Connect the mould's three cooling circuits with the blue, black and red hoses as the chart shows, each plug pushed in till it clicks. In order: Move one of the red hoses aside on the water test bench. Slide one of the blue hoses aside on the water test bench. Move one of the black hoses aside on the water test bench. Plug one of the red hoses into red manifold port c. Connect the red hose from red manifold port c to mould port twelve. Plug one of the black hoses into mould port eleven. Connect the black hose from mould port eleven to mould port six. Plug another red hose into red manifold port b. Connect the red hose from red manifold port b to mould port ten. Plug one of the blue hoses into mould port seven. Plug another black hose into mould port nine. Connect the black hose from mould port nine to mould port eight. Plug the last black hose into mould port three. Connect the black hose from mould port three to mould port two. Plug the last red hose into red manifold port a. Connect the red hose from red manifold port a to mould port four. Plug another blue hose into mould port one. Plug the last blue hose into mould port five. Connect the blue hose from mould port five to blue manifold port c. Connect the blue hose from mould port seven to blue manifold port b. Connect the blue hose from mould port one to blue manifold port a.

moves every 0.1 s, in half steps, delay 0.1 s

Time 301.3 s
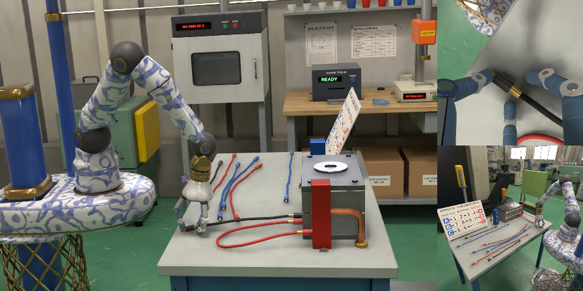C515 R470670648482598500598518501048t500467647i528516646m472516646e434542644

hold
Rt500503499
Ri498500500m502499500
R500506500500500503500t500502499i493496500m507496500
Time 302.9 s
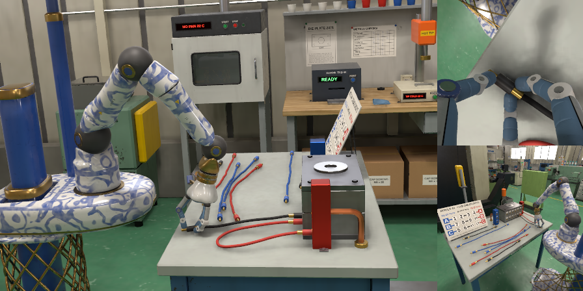C515 R471670648468595500595532500023t500471647i513508645m488507644e440548643

R506496500499500528500i493495496
R506496500500500533500
R507498499500500535500
R507500499498500537500
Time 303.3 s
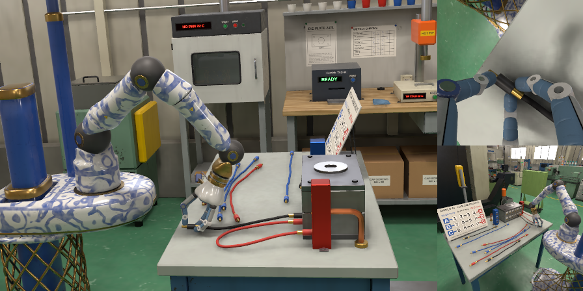C515 R471669648447584501584553500023t500471646i513508645m488507644e450557643

R508502500498500537500
R506502500498500537500
R506500500498500537500t500505499m506497498
R506500500500500535500t500502500i494499498m507498498
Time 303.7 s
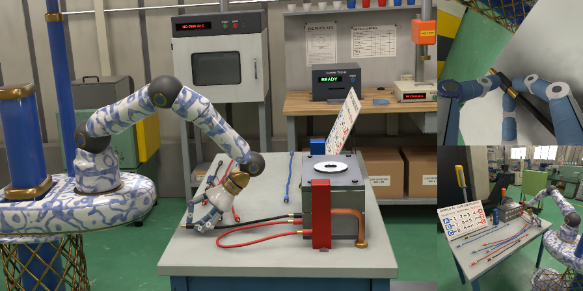C515 R472669648425567500567575500015t500478644i512505643m488505644e460571645

R506500500500500535500m507498497e536572510
R506500500499498531500i493499498m507498497
R503498500499498525500i494499497m506498497
R501498501499500520500
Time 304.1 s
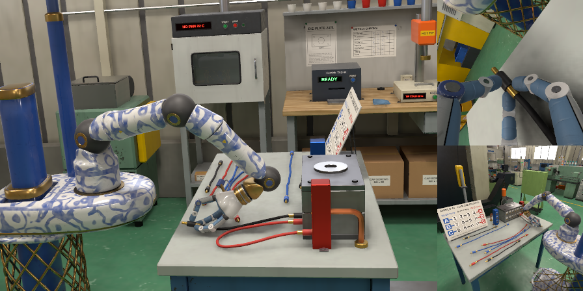C515 R473668648412548500548588500014t500480644i512505644m489504644e467584647

R501500501499500514500
R500500500t500501500
Ri494499498
hold
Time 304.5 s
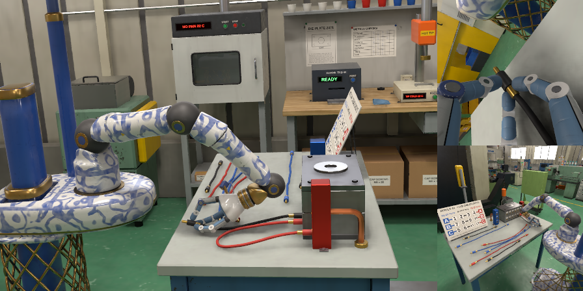C515 R472668648409542500542591500014t500480644i512505644m489504644e468588648

hold
hold
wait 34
R500496500t500502499i491497496m509497496
R500494500t500510495i482492489m518492489
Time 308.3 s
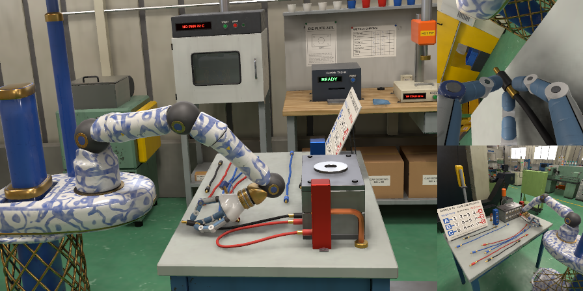C515 R472668648409543500543591500013t500480644i512505644m489504644e468587648

R500492500t500516491i476488482m525488482
R500490500i475489482
R500486500t500511494i475490481
R501482499m524491482
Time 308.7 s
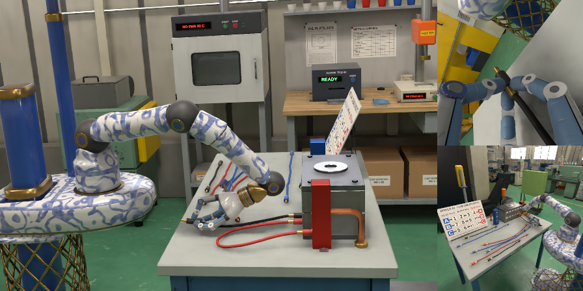C515 R472666648410543500543590500008t500485641i511502643m490502643e468585648

R506478497t500510495
R511472498
R520460498i475491482m525492482
R527452500499504499500
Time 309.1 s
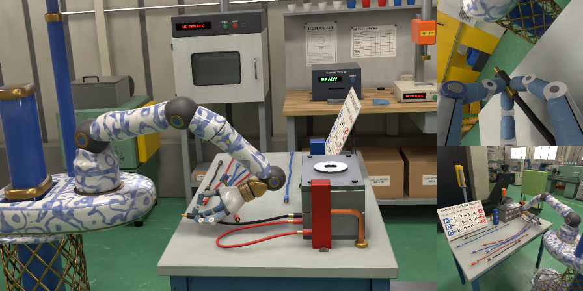C515 R474660648410543500543590500008t500485641i511502643m490502643e467582649

R529454505498516491500
R528462510495530483500i474491481
R521472508494540479500
R517478506494546476500
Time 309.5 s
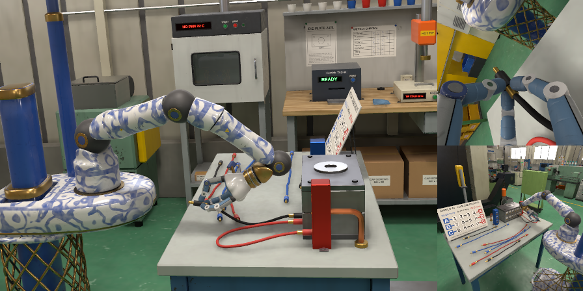C515 R480652649415551512550586490008t500485641i511502643m490502643e464576647

R515480505493548474500i474492481m526492481
R514482506491548473500
R514482506490550477500e449446474
R514480506490550480500t500509496
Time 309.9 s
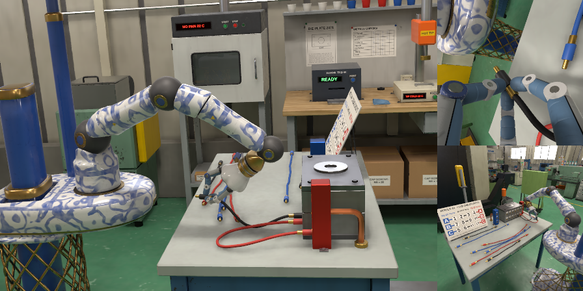C515 R484648652434566536557575466008t500485641i510503643m489501643e455564642

R515482508488550484500m527494481
R515482511488552487500
R514482509488552487500
R514480506489554488500m528494481
